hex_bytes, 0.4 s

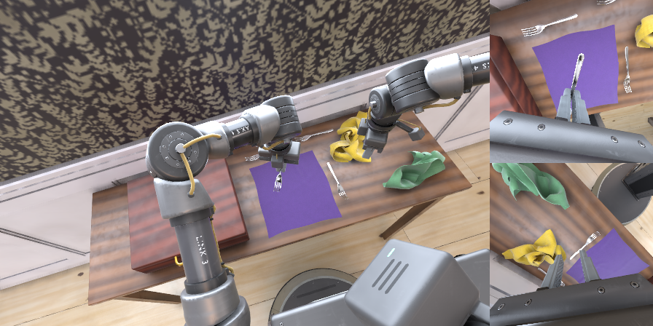R 260 701 418, 0 100 0, -37 0 -93, 32. L 5 733 394, 1 100 0, 97 -1 -23, 5. Base. Camera 883, -13 86 49, 99 15 0

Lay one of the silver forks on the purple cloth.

7ED7E385F7FD800A78B668828428BA8127EDAF4FFF800800800
